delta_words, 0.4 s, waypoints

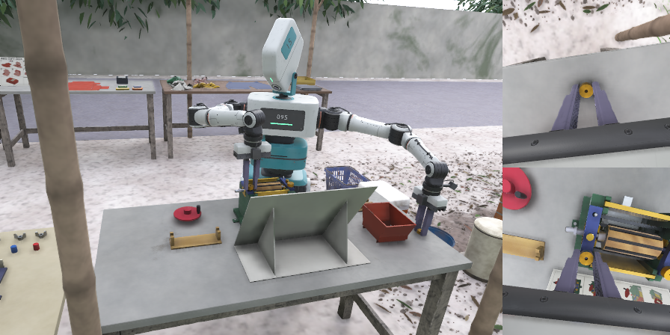R 28 576 1242, 0 100 0, 94 0 34, 24. L 710 731 1237, 0 100 0, 29 0 -96, 24. Base. Camera 748, 2 37 93, 100 -5 0

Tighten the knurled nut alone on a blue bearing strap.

R right 0 cw 54 close 24 L right 0 tipaway 0 close 23 B500500500
